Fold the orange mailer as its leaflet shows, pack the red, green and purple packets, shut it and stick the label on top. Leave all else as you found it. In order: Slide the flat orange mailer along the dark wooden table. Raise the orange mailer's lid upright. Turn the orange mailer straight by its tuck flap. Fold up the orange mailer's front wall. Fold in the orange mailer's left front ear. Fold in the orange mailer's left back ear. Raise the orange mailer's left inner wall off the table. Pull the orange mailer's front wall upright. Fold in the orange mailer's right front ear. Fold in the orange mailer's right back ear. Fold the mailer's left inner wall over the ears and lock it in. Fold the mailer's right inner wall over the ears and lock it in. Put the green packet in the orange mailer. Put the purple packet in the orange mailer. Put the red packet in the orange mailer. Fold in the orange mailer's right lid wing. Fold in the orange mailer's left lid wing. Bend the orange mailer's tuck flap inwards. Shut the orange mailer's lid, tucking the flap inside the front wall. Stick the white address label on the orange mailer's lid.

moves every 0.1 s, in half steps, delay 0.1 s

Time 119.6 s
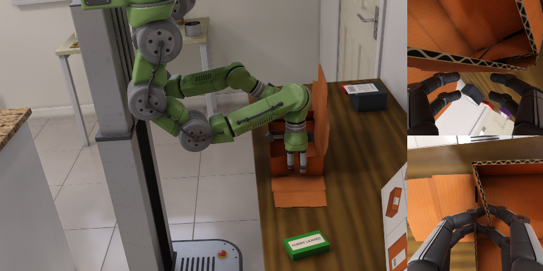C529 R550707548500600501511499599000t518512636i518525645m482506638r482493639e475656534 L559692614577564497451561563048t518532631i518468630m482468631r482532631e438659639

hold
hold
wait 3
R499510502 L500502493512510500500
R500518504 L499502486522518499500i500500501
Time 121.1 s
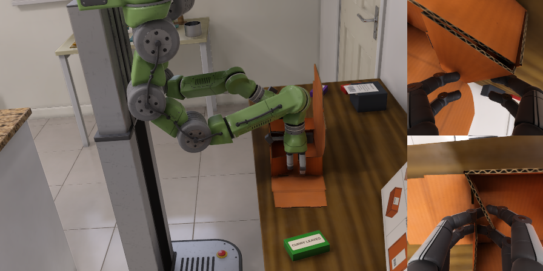C529 R550709550501600502510497599000t518513635i518526643m482506636r482493637e476657534 L559693608577564497479530593048t518532631i518468631m482468631r482532631e442660641

L507512488529522499500
L506512490528522501500
L504512493518514502500
hold
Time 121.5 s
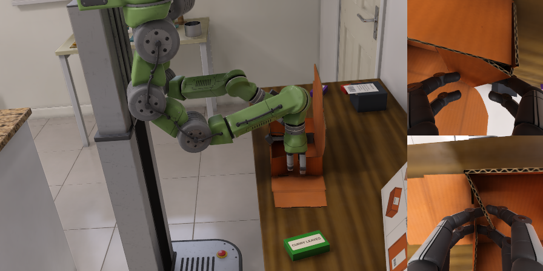C529 R550709550501600502510498599000t518512635i518526643m482506636r482493637e476657534 L559694605577564497495512599048t518532631i518468630m482468631r482532631e443660642

L504510500
L506510501502500501500
hold
hold
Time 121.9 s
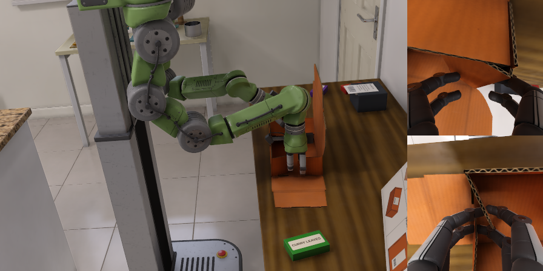C529 R550709550501600502510498599000t518512635i518526643m482506636r482493637e476657534 L559695605577564497496510599047t518532631i518468630m482468631r482532631e443660642

L505510503502500504500i500501501r500499500
L503516502503506514500t500496500i500505501m500505500r500495500
L502524501507512523500i500500501
L503528499508514529500t500496500m500505500r500495500
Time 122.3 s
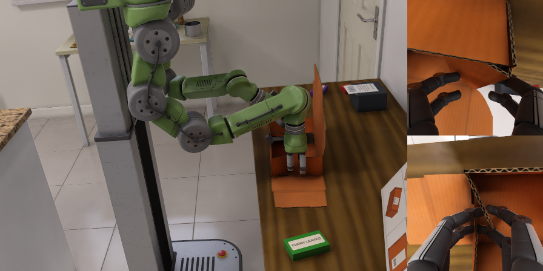C529 R550709550501600502510498599000t518512635i518526643m482506636r482493637e476657534 L559696605574568495498509600045t518530631i518468631m482470631r482530631e445660640

L503528499509514531500t500495500m500505500r500495500
L507526500508510533500m500505500r500495500
L507526500508508533500i500501500
L509524501507506535500t500503500i500502500m500501500r500499500
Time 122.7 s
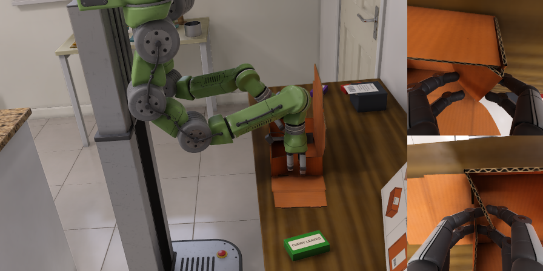C529 R550709549501600502510498599000t518512635i518526643m482506636r482493637e476657534 L558701605558581494505504600042t518524631i518467631m482476631r482524631e453661635

L509524501509506536500t500500499i500508498m500505498r500496498
L510520499508506533500m500504498r500496498
L509518501507506530500t500497499i500508498m500505498r500495498
L507512500504504521500
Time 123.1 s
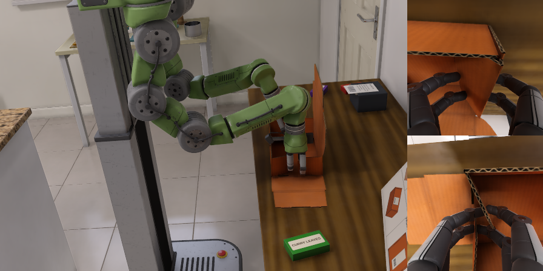C529 R550709549501600502510498599000t518512635i518526643m482506636r482493637e476657534 L558705604537593496509501600039t518525630i518470630m482480629r482522629e465661630

Lt500498500i500506499m500503500r500495499
Li500505499m500503500r500494499
R505504499500500500500 L507504500t500498499i500505498m500504499
Lt500498499i500505498m500504498r500493498
